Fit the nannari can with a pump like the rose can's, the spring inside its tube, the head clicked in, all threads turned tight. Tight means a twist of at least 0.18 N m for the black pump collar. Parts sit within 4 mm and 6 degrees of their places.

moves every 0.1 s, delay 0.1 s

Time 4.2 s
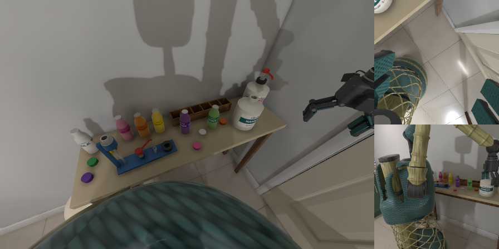C549 R615576316501600500587500450112e545451245

hold
B496500504
B484500514
B469499527
R497497498 B456498539
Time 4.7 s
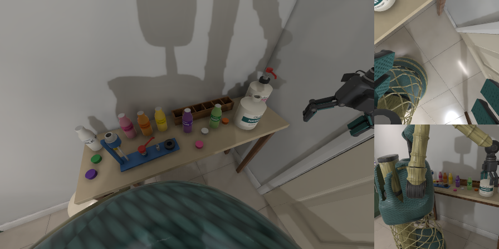C549 R615576316500600500587500451112e545451245

R497498499 B448498547
R499500500 B444497550
R500500500 B444497549
B449498543
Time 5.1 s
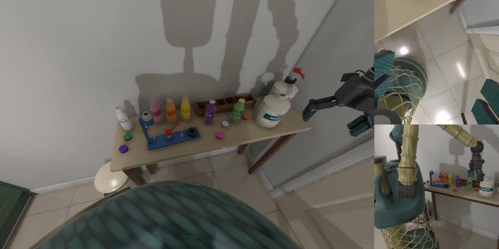C549 R615576316501600500587500451112e545451245

B459499534
B473499523
R502502501 B488500510
hold
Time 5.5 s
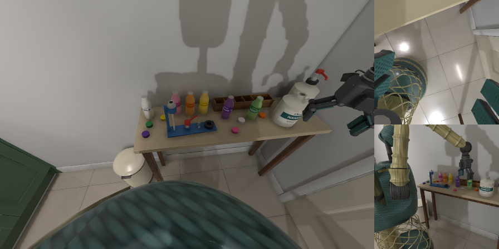C549 R615576316501600500587499451112e545451246

R502501500
hold
hold
hold
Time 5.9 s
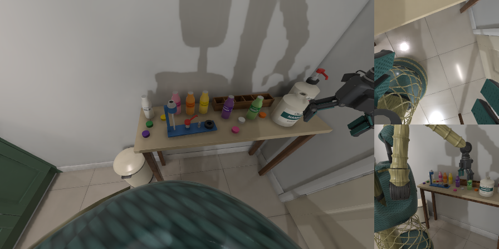C549 R615576316501600500587500451112e545451245

hold
hold
hold
hold
R497501502
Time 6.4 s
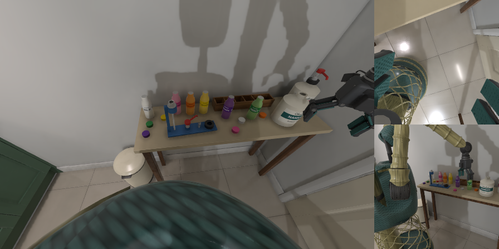C549 R615576316500600500587500451112e545451245

R492503506499500500500e502501502
R487505510498500501500e504501504
R483506513497501501500e505502506
R477507516496501501500e505502507
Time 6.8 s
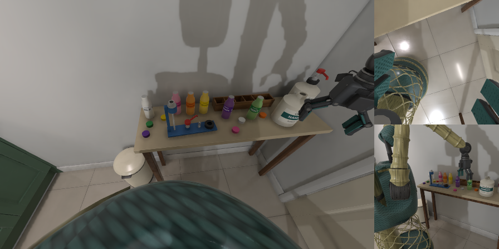C549 R611578319500600498587499450112e546451247

R471508519495500500500e506503508
R466510521495500500500e508503509
R461511523495501500500e509504511
R457510524495501500500e510504511
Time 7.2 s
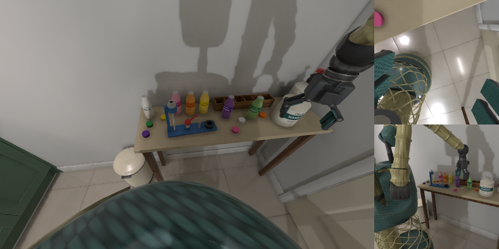C549 R598582327500600491586495450112e548453251

R451510524496501500500e511504512
R447509523496501500500e512505512
R443507522496501499500e513505512
R440505522497502498500e514506513
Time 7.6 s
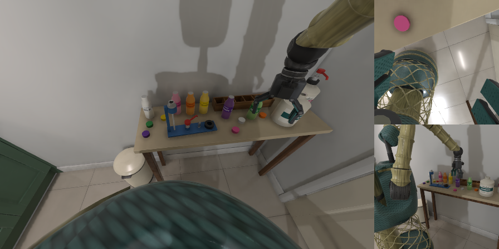C549 R577586338501599484585490449112e552455257

R437502520498502498500e514506513
R435499518500502499500e514507513
R434495515501502499500e514506512
R434492513502503499500e515507512
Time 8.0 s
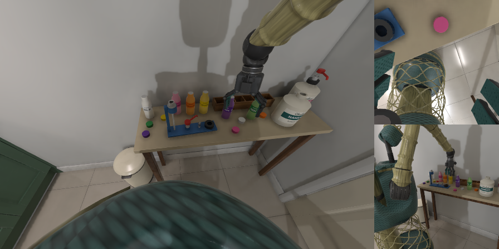C549 R549586346505598481583486447112e556458263

R435489511503504499500e515507512
R438485508504504499500e514507511
R440482506504504500500e514507510
R444480503505504501500e513507510
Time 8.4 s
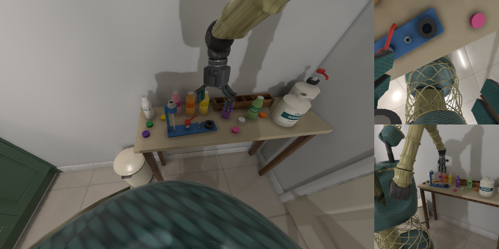C549 R522581351507599486580486442112e561461267

R448478502505505502500e513506509
R453477500505505502500e512506508
R458478500505505503500e511506508
R464479499505504503500e510505507
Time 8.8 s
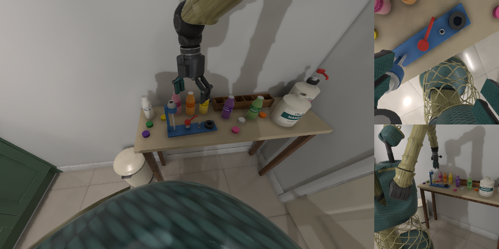C549 R500571352505600493576492435112e565463271

R470480498504504503500e509504505
R476482498503504502500e507504505
R482486498503503502500e506504504
R487490498502502502500e505503502
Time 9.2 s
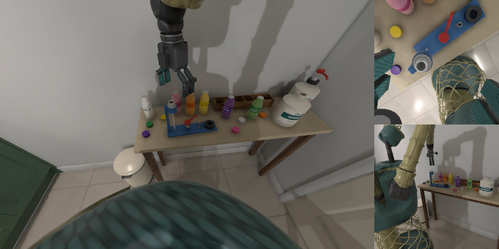C549 R488563352502600499572498430112e567465273

R492494499e503502502
R496497500
hold
hold
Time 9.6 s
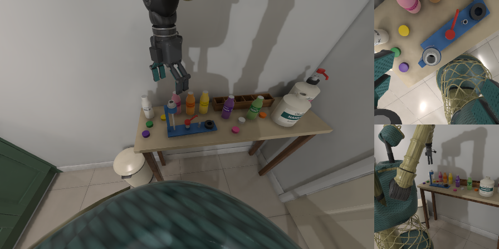C549 R485561351500600500571500429112e568465273

hold
R500506501500500500486
R499512502500500500462
R498518503
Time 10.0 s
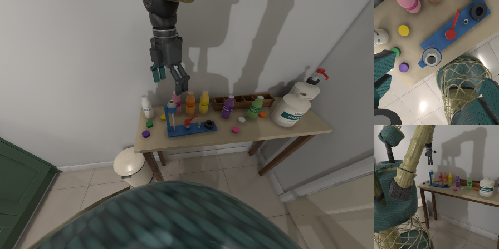C549 R485563352500600500571500430092e567466274

R498522505500500500460e497506511
R498524505500500500477e497508512
R498524505500500500480e495507511
R498523503e495506509
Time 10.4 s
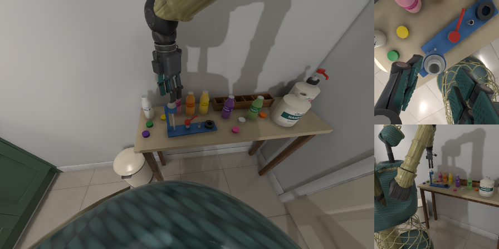C549 R484572353500600500571500430047e566468278

R499521501e496505508
R500518500e497504506
R500513501e498503505
R500507500e499501503
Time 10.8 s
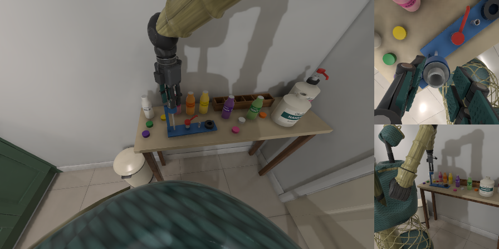C549 R483581354500600499571500430042e564470282

hold
hold
R500500500501500500460
R499500500500500500460
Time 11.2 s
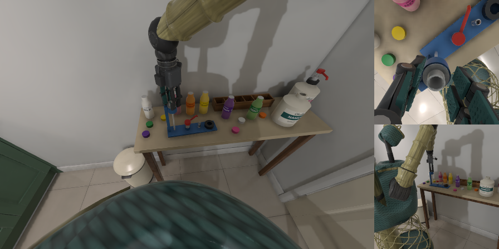C549 R484582354500600500571500430041e563471282

R499500500500500500460
hold
hold
hold
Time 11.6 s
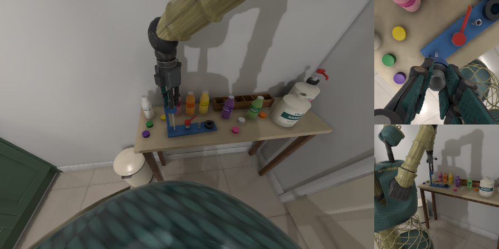C549 R483582354500600500571500430019e563471282

R500492500
R500484500
R500474500e506495491
R500466500e507494490
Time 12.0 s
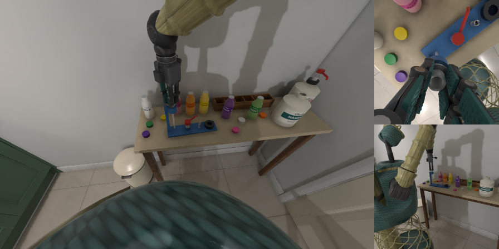C549 R483576354500600500571500430019e564469280

R500460500e506493487
R500457500e505492486
R500456500e503492487
R500456500e502492488
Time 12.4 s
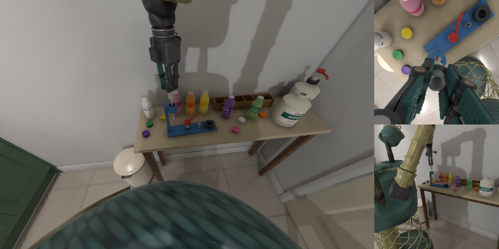C549 R484560354500600500571500429019e566466276

R500456500e501493489
R501456501e501494489
R504457501e502494490
R512460502e507495490
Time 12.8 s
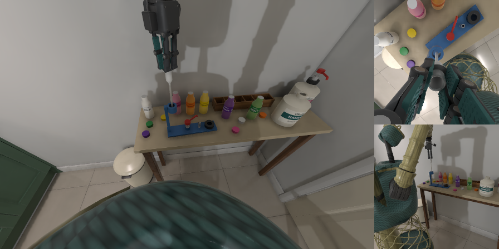C549 R484540354500600500571500429019e567463270

R533474506e521499491
R553490509e535503491
R564499511e541506492
R564500511e541507492
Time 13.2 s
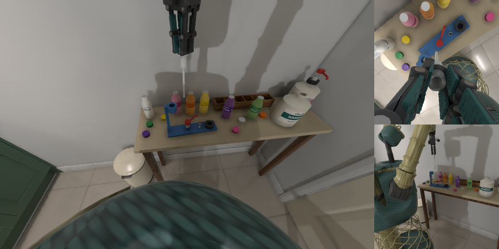C549 R504531357500600500571500429019e580463265

R562500511e538507491
R562501511e536508491
R564501511e535510491
R564500511e534511491
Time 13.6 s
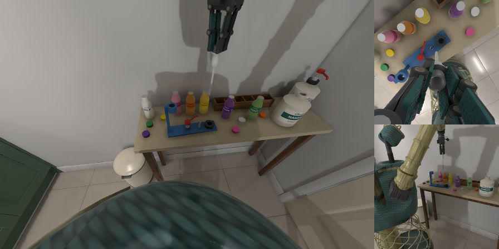C549 R532531362500600500571500429019e597467261

R562500510e533511492
R562500511e530511492
R563500511e528512493
R563500511e527514494
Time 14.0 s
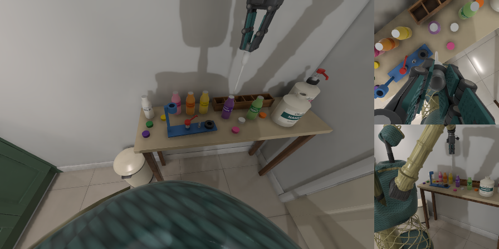C549 R559531366500600500571500429019e611473258

R563500511e526514494
R563500511e524514496
R563500511
R563499512
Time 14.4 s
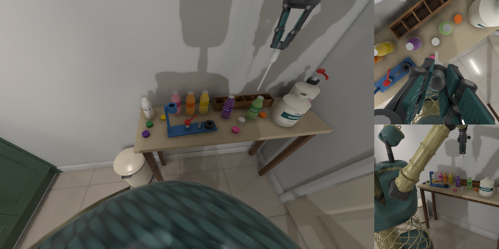C549 R587531370500600500571500429019e622479256

R562499512e519515500
R562500511e519517502
R563501511
R563500512
